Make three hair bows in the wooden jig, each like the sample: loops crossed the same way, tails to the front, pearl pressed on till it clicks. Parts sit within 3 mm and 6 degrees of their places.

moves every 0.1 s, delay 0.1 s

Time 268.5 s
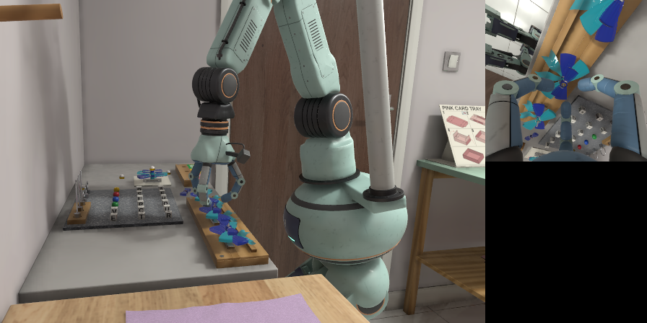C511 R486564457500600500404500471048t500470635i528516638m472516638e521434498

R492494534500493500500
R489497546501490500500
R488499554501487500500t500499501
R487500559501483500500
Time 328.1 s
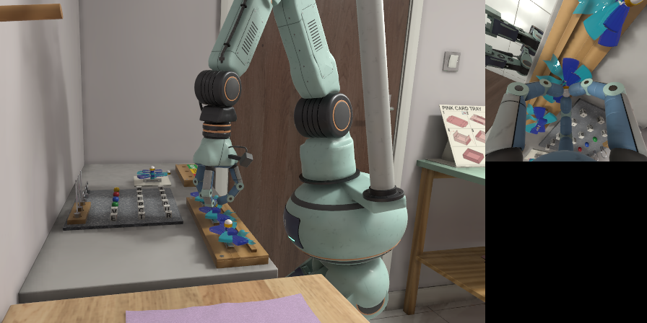C511 R488567456500600500404500471011t500487632i512506633m488506632e520434497

R500502501
Ri499500500
Ri500500501m500499500
R500502500t500498500i502501500m498501500
Rt500495500i504502500m496502500
Rt500494500i505503500m495503500
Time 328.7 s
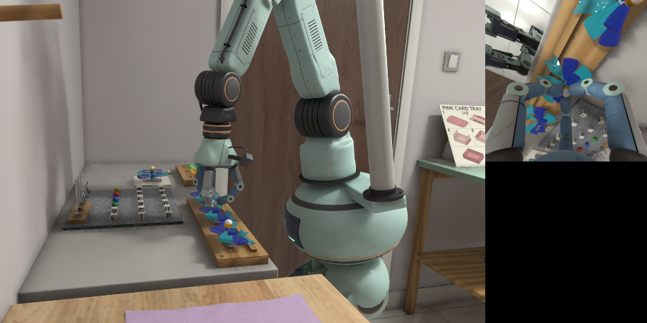C511 R488567456500600500404500471011t500487631i512506632m488506632e520434497

hold
hold
Rt500499501m499501501
Ri501501500
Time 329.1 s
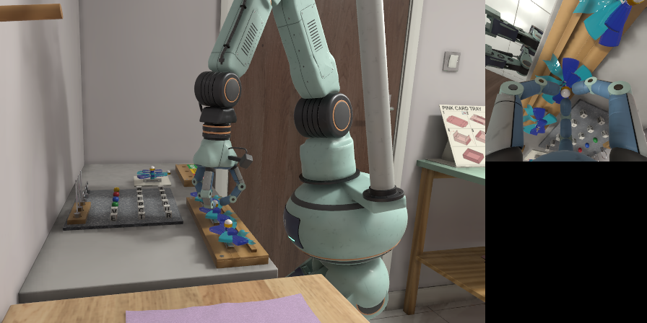C511 R488567456500600500404500471023t500480632i517509632m483509632e520434497

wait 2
R500495500
R500490501t500494500i505503500m495503500
R498486504t500487503i515509507m484509507
R496486510499499500500t500483509i518511512m481511512
